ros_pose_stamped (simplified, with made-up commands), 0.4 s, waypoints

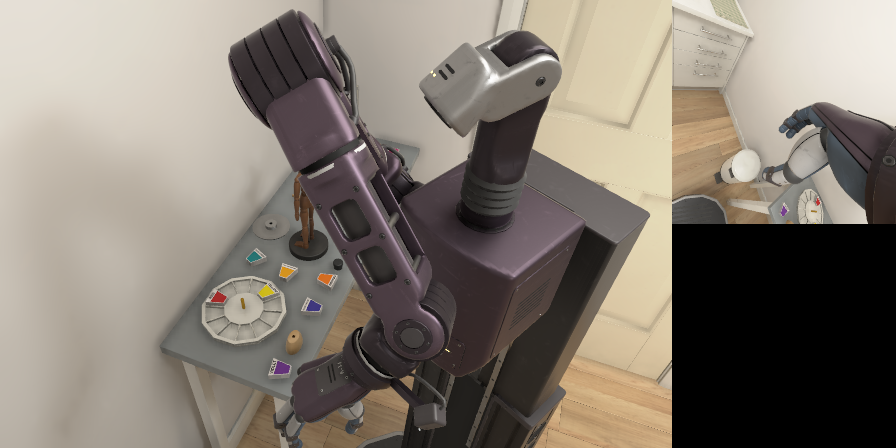R 316 24 439, -1 -1 -100, 87 -49 0, 51, tips 13 9 105, 20 71 105, 5 72 105, -9 34 55, -18 33 49. Base. Camera 493 254 1042, -46 -56 -69, -77 64 0
pose: {position: {x: 0.3162, y: 0.0239, z: 0.4387}, orientation: {x: 0.862, y: 0.507, z: -0.008, w: 0.003}}
gripper: {position: 0.0508}
thumb: {thumb_x: 0.0127, thumb_y: 0.0085, thumb_z: 0.1047}
index: {index_x: 0.0198, index_y: 0.0714, index_z: 0.1054}
middle: {middle_x: 0.0052, middle_y: 0.0724, middle_z: 0.1052}
ring: {ring_x: -0.0085, ring_y: 0.0341, ring_z: 0.0550}
little: {little_x: -0.0175, little_y: 0.0334, little_z: 0.0494}
base: {forward: 0.0000, left: 0.0000, turn_left: 0.000}

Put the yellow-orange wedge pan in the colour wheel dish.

pose: {position: {x: 0.3033, y: -0.0536, z: 0.3398}, orientation: {x: 0.973, y: 0.229, z: -0.036, w: 0.007}}
gripper: {position: 0.0523}
thumb: {thumb_x: 0.0127, thumb_y: 0.0068, thumb_z: 0.1047}
index: {index_x: 0.0198, index_y: 0.0721, index_z: 0.1054}
middle: {middle_x: 0.0052, middle_y: 0.0717, middle_z: 0.1052}
ring: {ring_x: -0.0086, ring_y: 0.0337, ring_z: 0.0549}
little: {little_x: -0.0176, little_y: 0.0324, little_z: 0.0505}
base: {forward: -0.0002, left: 0.0000, turn_left: 0.000}
